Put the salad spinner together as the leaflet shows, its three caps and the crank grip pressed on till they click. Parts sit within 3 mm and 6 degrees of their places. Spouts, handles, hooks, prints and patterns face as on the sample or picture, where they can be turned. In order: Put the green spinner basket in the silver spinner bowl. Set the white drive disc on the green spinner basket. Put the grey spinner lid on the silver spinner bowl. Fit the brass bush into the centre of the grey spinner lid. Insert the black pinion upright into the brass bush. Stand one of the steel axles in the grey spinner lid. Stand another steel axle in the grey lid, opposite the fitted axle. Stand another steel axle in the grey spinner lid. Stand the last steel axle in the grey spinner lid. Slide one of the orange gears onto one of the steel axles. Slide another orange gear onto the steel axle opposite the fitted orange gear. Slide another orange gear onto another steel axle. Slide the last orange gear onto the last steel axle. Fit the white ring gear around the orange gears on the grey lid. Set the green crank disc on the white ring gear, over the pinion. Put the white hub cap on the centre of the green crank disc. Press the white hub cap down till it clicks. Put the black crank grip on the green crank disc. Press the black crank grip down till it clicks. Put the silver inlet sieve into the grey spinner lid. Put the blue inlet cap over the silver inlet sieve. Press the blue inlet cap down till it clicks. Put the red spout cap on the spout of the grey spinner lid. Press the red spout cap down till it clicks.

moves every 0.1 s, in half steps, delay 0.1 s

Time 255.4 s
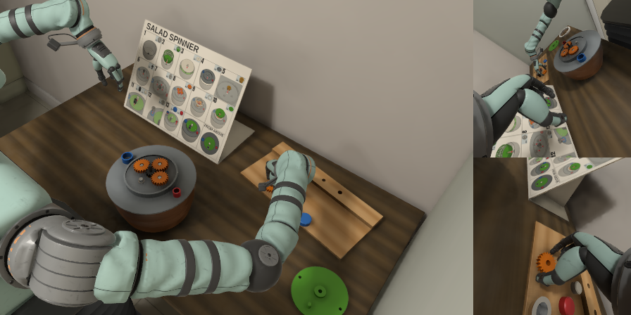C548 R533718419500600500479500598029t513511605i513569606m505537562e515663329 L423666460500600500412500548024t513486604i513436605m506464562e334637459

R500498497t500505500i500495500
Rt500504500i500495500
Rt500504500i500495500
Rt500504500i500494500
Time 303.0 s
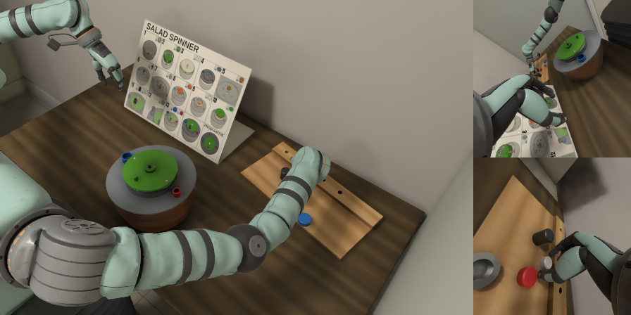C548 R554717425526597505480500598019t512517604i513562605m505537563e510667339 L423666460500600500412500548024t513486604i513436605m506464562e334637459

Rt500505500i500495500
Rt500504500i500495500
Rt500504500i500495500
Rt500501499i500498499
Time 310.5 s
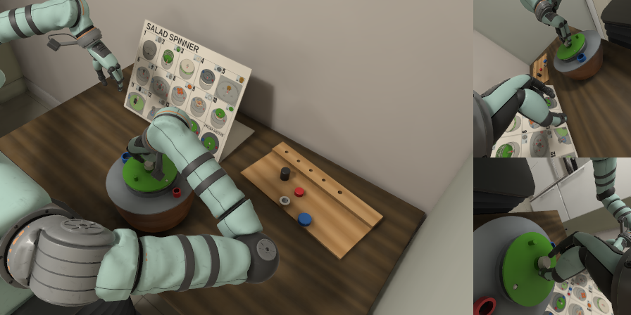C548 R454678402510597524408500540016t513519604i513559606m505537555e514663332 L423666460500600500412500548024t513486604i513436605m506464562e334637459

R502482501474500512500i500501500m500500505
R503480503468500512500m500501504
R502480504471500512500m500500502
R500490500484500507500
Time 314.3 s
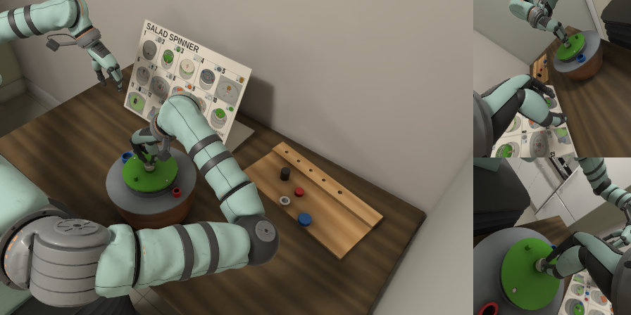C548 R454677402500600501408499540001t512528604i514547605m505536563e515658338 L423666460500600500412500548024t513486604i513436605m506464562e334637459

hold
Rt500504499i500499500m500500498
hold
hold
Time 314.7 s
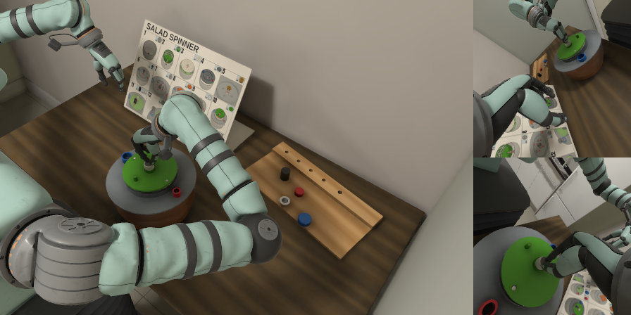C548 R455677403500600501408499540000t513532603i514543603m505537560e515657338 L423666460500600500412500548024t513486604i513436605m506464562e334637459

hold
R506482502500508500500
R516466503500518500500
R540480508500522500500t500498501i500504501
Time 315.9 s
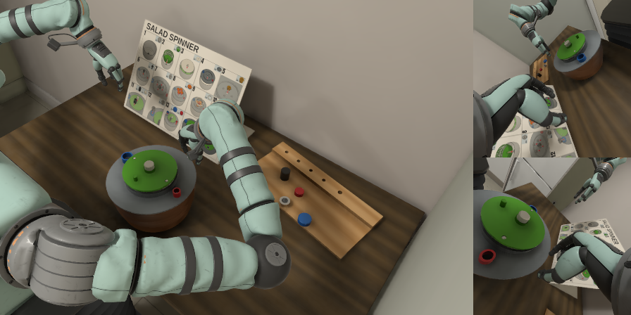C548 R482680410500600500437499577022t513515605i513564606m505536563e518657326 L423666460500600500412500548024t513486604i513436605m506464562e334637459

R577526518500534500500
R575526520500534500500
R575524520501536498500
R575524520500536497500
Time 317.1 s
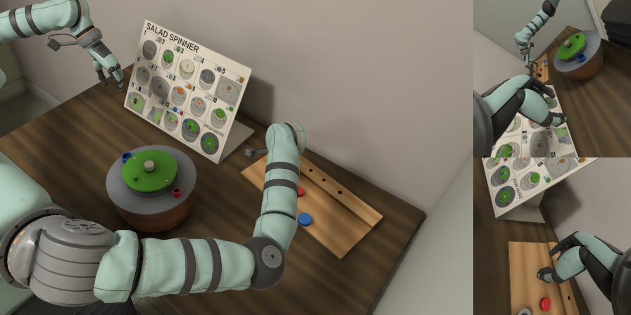C548 R534698424499600500512500599022t513515605i513564606m505537563e516661329 L423666460500600500412500548024t513486604i513436605m506464562e334637459

R531534510501528498500
R513520503501516498500
hold
hold
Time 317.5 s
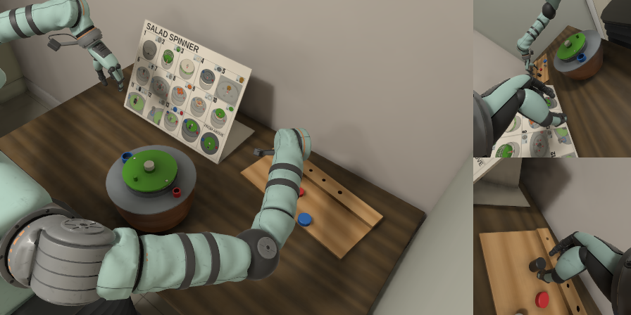C548 R542705426499600500531500595022t513515605i513564606m505537563e514662333 L423666460500600500412500548024t513486604i513436605m506464562e334637459

hold
R498498499
hold
hold
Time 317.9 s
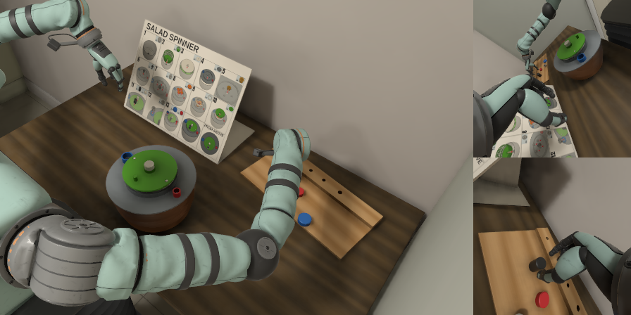C548 R542705426500600500531500595022t513515605i513564606m505537563e514663333 L423666460500600500412500548024t513486604i513436605m506464562e334637459

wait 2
R500516506
R504536511
R503536508
R500528503
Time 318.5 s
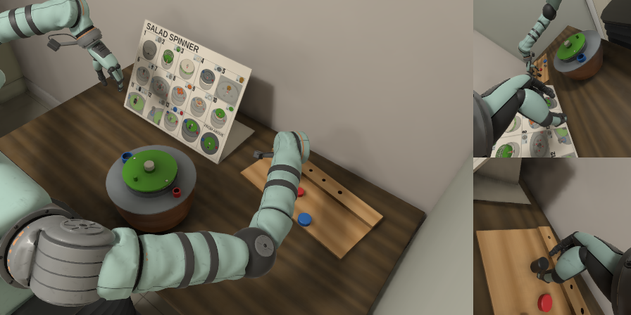C548 R542710428500600500531500595022t513515605i513564606m505537563e513664336 L423666460500600500412500548024t513486604i513436605m506464562e334637459

R498514499
R498502496
hold
Rt500505500i500496500
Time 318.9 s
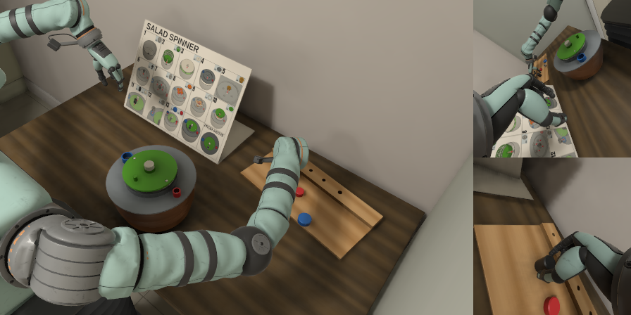C548 R543714428500600500531500595022t513515605i513564606m505537563e511666337 L423666460500600500412500548024t513486604i513436605m506464562e334637459

Rt500508500i500494500
Ri500494500
Rt500506500i500494500
Rt500501499i500498499
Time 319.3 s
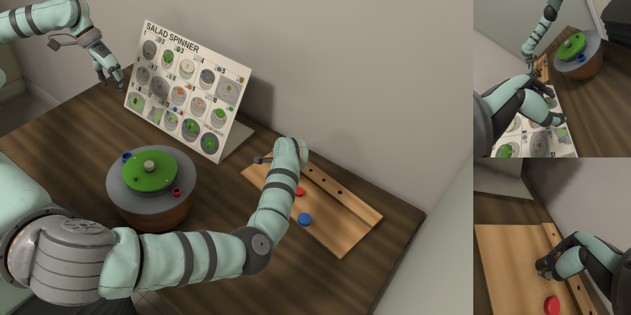C548 R543714428500600500531500595014t513521605i513559606m505537563e511666337 L423666460500600500412500548024t513486604i513436605m506464562e334637459

Rt500505499i500495499m500500499
Rt500509497i501491497m500500497
Rt501512497i502489497
Rm500500497
Rm500500497
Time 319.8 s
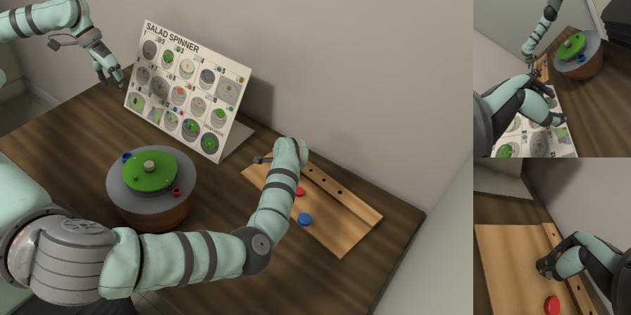C548 R543714428500600500531500595012t513522604i513557605m506537561e511666337 L423666460500600500412500548024t513486604i513436605m506464562e334637459

hold
Rm500500497
hold
R497492497
R493470496500492500500m500500498
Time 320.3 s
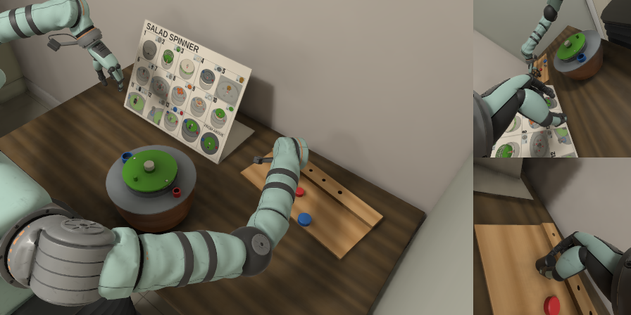C548 R543714428500600500531500595012t513523604i514557605m506537556e511666337 L423666460500600500412500548024t513486604i513436605m506464562e334637459

R481448492500484500500
R453442481500474500500
R427444472500466500500m500501498
R414446465500462500500
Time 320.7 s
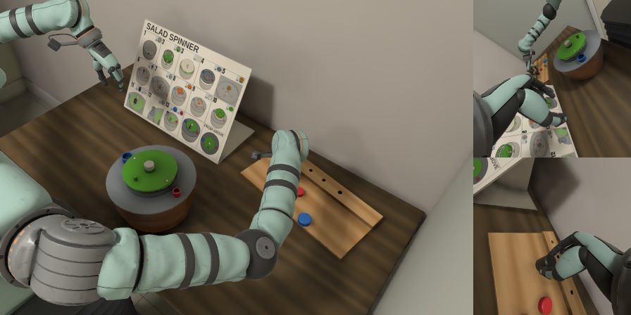C548 R537705426500600500519500598012t513523604i514557605m506537554e514663333 L423666460500600500412500548024t513486604i513436605m506464562e334637459

R411446466499462502500
R411446466500462503500
R410446467500460503500
R410446467499460502500
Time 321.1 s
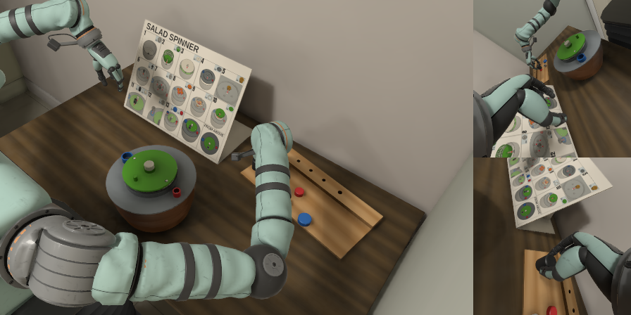C548 R521695420501600500495500600012t513523604i514557605m506538553e517661324 L423666460500600500412500548024t513486604i513436605m506464562e334637459

R411446466499462502500
R411446466499462502500
R410446467499460502500e506484508
R410448467499460502500e504484514
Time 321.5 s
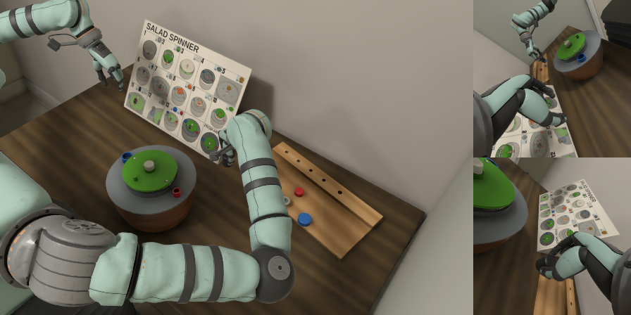C548 R499683412501600501463500593012t513523604i514557605m506538553e519656321 L423666460500600500412500548024t513486604i513436605m506464562e334637459

R412450467497462503500e503480518
R417454468497462503500
R418460469500462503500t502511497i500490497
R411466468500462503500
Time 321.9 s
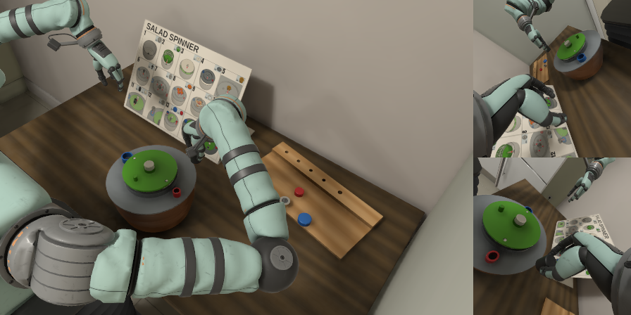C548 R482673406501600500440500580012t513523604i514557605m506538553e520651324 L423666460500600500412500548024t513486604i513436605m506464562e334637459

R404472465499464502500
R401480462499464502500
R401492462499464502500
R423510470499466502500e482522543
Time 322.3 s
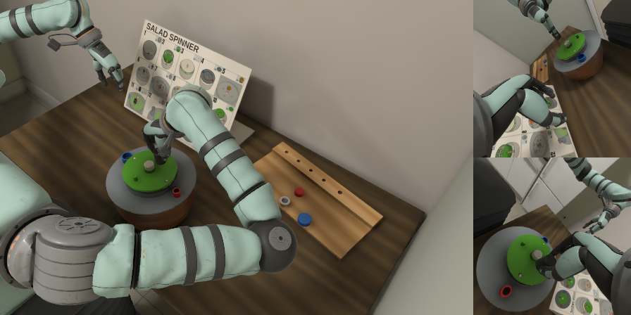C548 R460667398500600500418500558012t514523604i512557605m506538553e520649331 L423666460500600500412500548024t513486604i513436605m506464562e334637459

R448522481500472503500
R472516489500484503500
R492502493500494500500
hold
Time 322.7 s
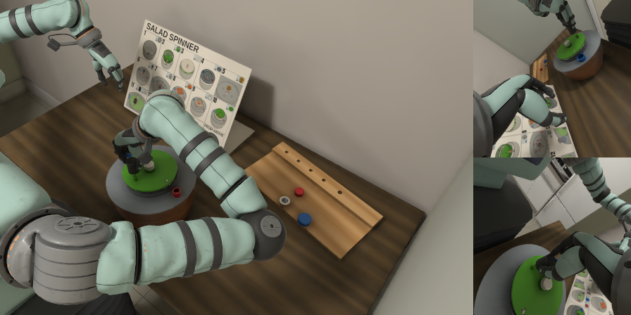C548 R448670394500600500409500540012t514523604i512557605m506538553e516653338 L423666460500600500412500548024t513486604i513436605m506464562e334637459

hold
R498498499
hold
hold
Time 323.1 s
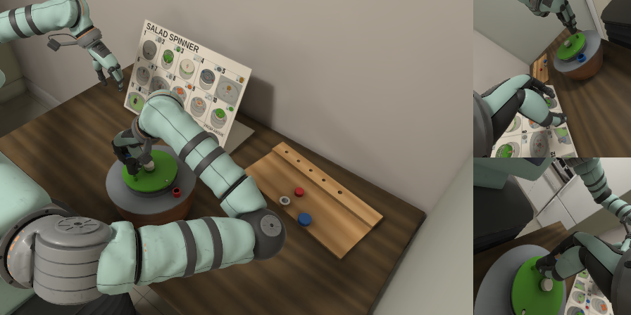C548 R447670394500600500408500540012t514523604i512557605m506538553e516653338 L423666460500600500412500548024t513486604i513436605m506464562e334637459

hold
Rt500510498i502489498
hold
hold
hold
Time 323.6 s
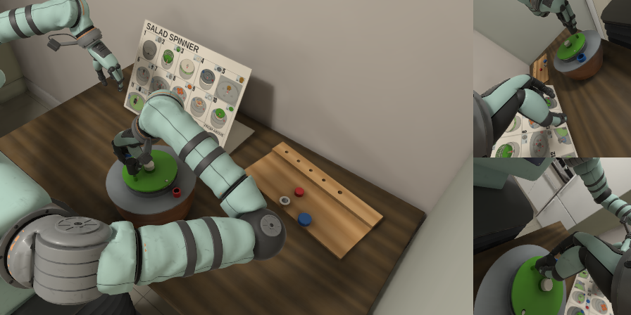C548 R447670394500600500408500540012t514523605i513557605m506538553e516653338 L423666460500600500412500548024t513486604i513436605m506464562e334637459

R500498497
R500502497t500511497
R501506496
R500508494
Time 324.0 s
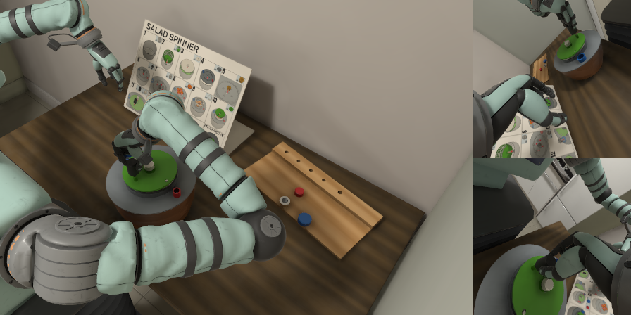C548 R447671394500600500408500540012t513522605i513557605m506538553e516653338 L423666460500600500412500548024t513486604i513436605m506464562e334637459

R498508496
R500508497
R500508497
R500508497
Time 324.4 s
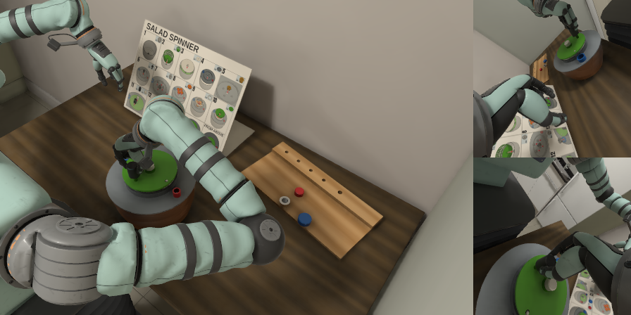C548 R448673393500600500408500540012t513523605i513557605m506538553e516655337 L423666460500600500412500548024t513486604i513436605m506464562e334637459

R500508497
R500508497
R500508497
R500508497
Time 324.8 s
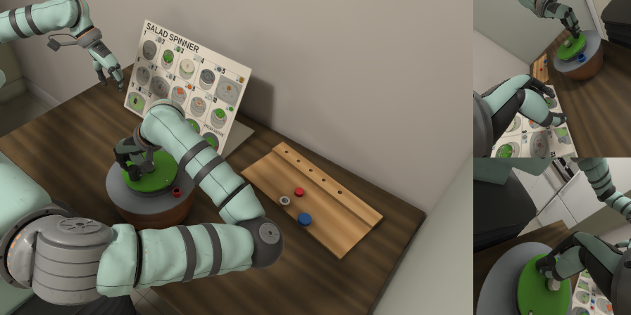C548 R448676393500600500408500540012t513523605i513557605m506538553e516657336 L423666460500600500412500548024t513486604i513436605m506464562e334637459

R498508499
hold
R500498497
hold
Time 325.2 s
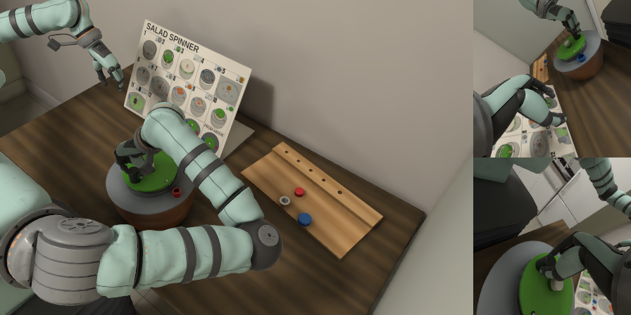C548 R447677393500600500408500540012t513523605i513557605m506538553e515658336 L423666460500600500412500548024t513486604i513436605m506464562e334637459

hold
Rt500508498i501492498
R500496497t500503499i500497499
R500494497t500499500i500501500
Rt500499500i500501500
Rt500498500i500502500
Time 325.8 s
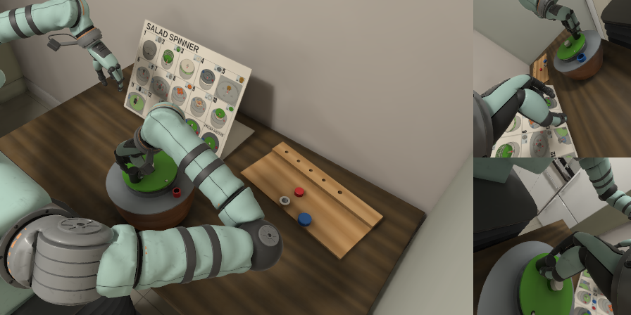C548 R447677393500600500408500540014t513522605i513558605m506538553e516658336 L423666460500600500412500548024t513486604i513436605m506464562e334637459

Rt500498500i500502500
Rt500496500i500504500
Ri500502500m500499503
R498494499m500499506
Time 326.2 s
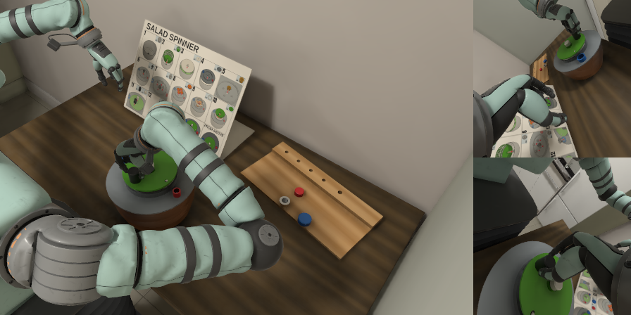C548 R447677393500600500408500540017t513519605i513561605m506538553e516658336 L423666460500600500412500548024t513486604i513436605m506464562e334637459

R498486499m500498506
R500478497m500500505
R500474497m500500504
R498474499
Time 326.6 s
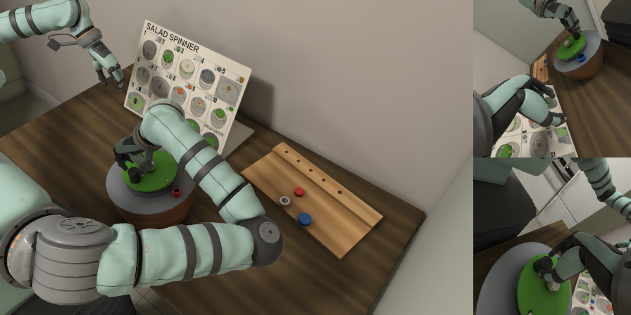C548 R447675393500600500408500540019t513517605i513562605m506536559e516656336 L423666460500600500412500548024t513486604i513436605m506464562e334637459

R496486502
R495498503
R496502502
hold
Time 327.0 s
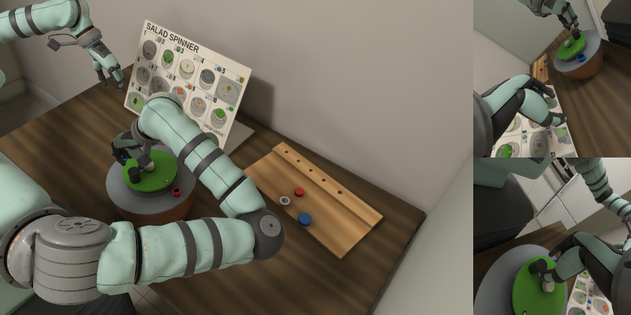C548 R447672394500600500408500540019t513517605i513562605m506536562e516653338 L423666460500600500412500548024t513486604i513436605m506464562e334637459

hold
Rt500503500i500497500
Rt500509500i500491500
Rt500512500i500488500
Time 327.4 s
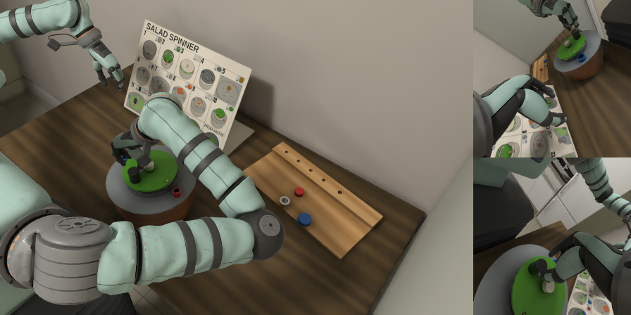C548 R447672394500600500408500540019t513517605i513561605m506536562e516654338 L423666460500600500412500548024t513486604i513436605m506464562e334637459

Rt500504499i500496499
Rt501512496i502488496m500500499
Rt500503500i500496500m500500501
Rt500501501i500499501
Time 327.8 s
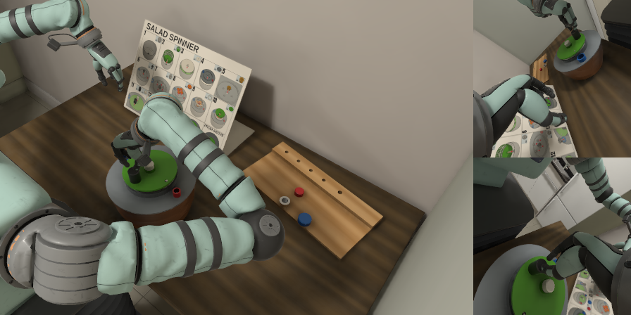C548 R447672394500600500408500540003t513528604i513550604m506536562e516654338 L423666460500600500412500548024t513486604i513436605m506464562e334637459

Rt500499502i500502502
Rt500505498i501494498m500500499
Rt502516494i503483493m500500498
Rt500499500i500501500m500501500
Ri499506502
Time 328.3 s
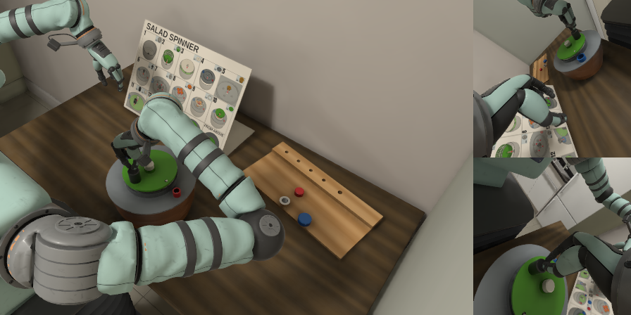C548 R447672394500600500408500540000t513532603i514545604m506536562e516654338 L423666460500600500412500548024t513486604i513436605m506464562e334637459

hold
Rt500498501
hold
hold
R498500499
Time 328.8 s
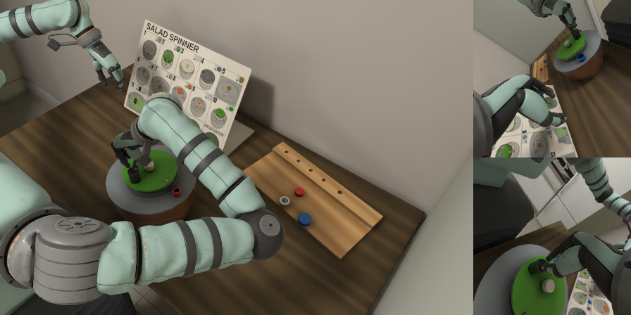C548 R447672394500600500408500540000t513530604i514549605m506537562e516654338 L423666460500600500412500548024t513486604i513436605m506464562e334637459

R500506497
R500508497
R500508497e494516498
R501512498
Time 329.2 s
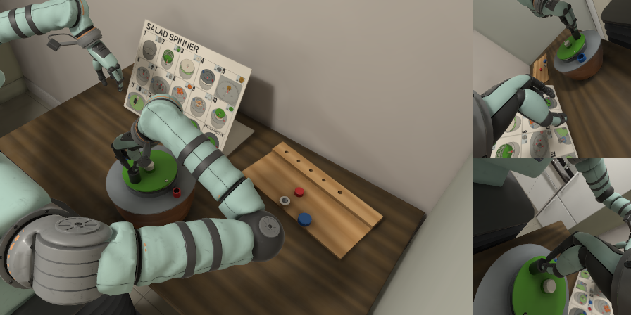C548 R447673394500600500408500540000t513530604i514549605m506537562e516654338 L423666460500600500412500548024t513486604i513436605m506464562e334637459

R501516498
R498518499
R500522500
R500526500 L500498500
